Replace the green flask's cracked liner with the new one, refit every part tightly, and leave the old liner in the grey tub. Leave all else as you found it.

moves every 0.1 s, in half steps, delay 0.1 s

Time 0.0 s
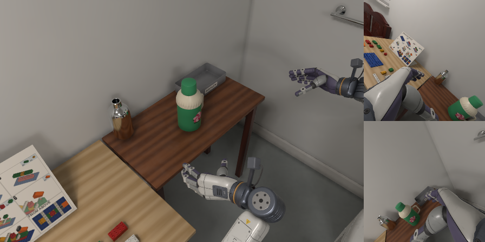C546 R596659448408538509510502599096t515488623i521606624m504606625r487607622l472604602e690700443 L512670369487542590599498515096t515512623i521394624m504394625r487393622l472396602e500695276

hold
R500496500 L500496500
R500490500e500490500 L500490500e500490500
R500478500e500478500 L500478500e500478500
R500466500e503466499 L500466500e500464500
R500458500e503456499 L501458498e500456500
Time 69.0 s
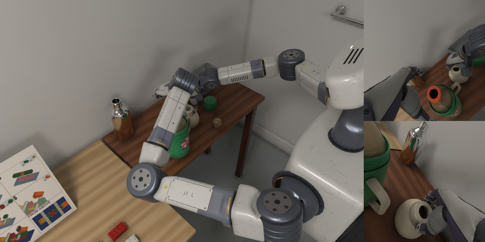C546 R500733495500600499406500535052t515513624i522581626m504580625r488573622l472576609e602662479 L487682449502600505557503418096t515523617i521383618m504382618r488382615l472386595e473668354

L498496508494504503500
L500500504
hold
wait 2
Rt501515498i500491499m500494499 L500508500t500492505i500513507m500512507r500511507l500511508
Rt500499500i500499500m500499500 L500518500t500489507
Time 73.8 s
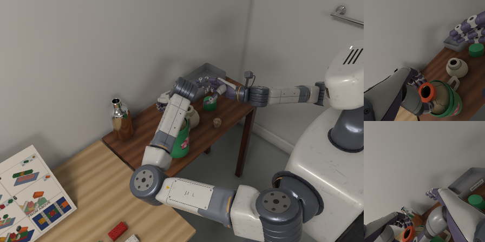C546 R514683466404521480480500598096t515480619i521614620m503615621r488615617l472612597e642693471 L487696451500600500554500416050t515487624i521422625m504421625r488421622l473418609e474673354

Li500499500m500505500r500505500l500504500
Lm500505500r500505500l500504500
Lt501491500i500504500m500501500l500505500
Lt501477497i500511499m500503499
Lt502465492i499517497m500507498
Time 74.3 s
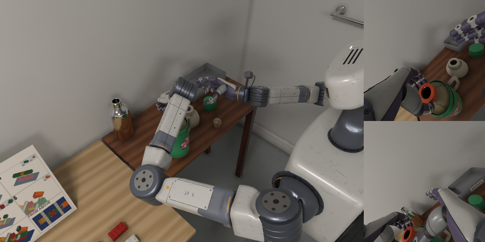C546 R514683466404521480480500598096t515480619i521614620m503615621r488615617l472612597e642693471 L486696451500600500554500416049t515489625i521423625m504427625r488428622l473424609e474673354

L500494500t502465491i499518496m500510497
L500480500t503465490i499522495m500515496r500503500l500503500
L500458500i499523495
L502436501m501515496l500503500
L502420501
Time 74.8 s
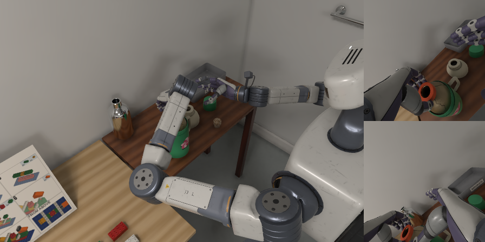C546 R514683466404521480480501598096t515480619i521614620m503615621r488615617l472612597e642693471 L486693451500600500554500416044t515484624i521424626m503425626r488431622l473429609e474671355

L500410500
L500404500e499442518
L501404498e500440516
R494498490 L501406498e504442518
R482494474 L501410498
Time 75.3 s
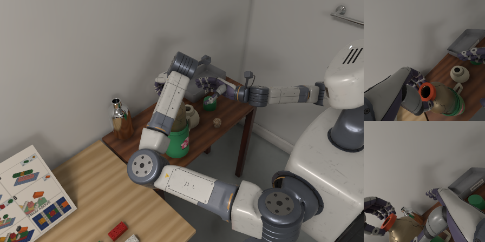C546 R514683466404521480480500598096t515480619i521614620m503615621r488615617l472612597e642693471 L486670451500600500554500416044t515484625i521424626m503426626r488432621l473430609e474658359

R467490460 L500418500
R460486453e437520495 L500438500
R456488456e432516495 L500464500
R453490461e431516492 L500482500
R452494472e435514490
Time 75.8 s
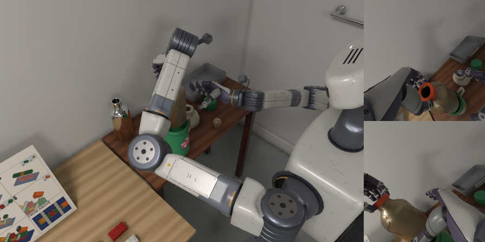C546 R506680457404521481480500598096t515480619i521614620m503615621r488615617l472612597e630697470 L487653451500600500554500416044t515484625i521424626m503426626r488432621l473430609e475648363

R450498482e439508490
R449500488e445506488
R450500491e448504487
R453500490e451502489
R459500491e457500491
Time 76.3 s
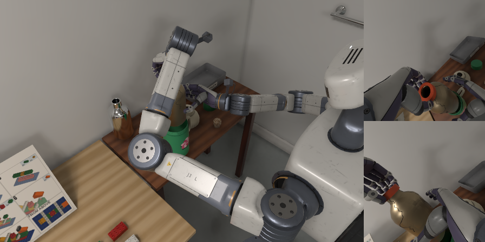C546 R493680452404521480480500598096t515480619i521614620m503615621r488615617l472612597e615700467 L487652451500600500554500416044t515484625i521424626m503426626r488432621l473430609e475647363

R472500494500502500500
R488498498
hold
hold
hold
